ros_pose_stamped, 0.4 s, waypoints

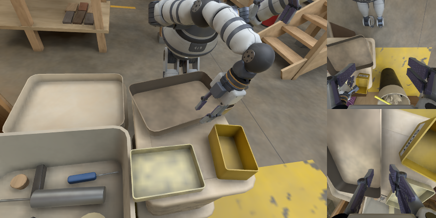R 550 -138 840, -12 -25 -96, 95 26 -18, 40. L 344 101 1066, 0 0 -100, 0 100 0, 120. Camera 890 -392 1251, -65 21 -73, 18 98 12
right_pose: {position: {x: 0.5500, y: -0.1383, z: 0.8397}, orientation: {x: 0.595, y: 0.792, z: -0.136, w: 0.028}}
right_gripper: {position: 0.0403}
left_pose: {position: {x: 0.3438, y: 0.1006, z: 1.0661}, orientation: {x: 0.000, y: 1.000, z: 0.000, w: 0.000}}
left_gripper: {position: 0.1200}

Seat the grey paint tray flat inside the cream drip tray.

right_pose: {position: {x: 0.5343, y: -0.1388, z: 0.7760}, orientation: {x: 0.594, y: 0.792, z: -0.139, w: 0.022}}
left_pose: {position: {x: 0.3438, y: 0.1008, z: 1.0661}, orientation: {x: 0.000, y: 1.000, z: 0.000, w: 0.000}}
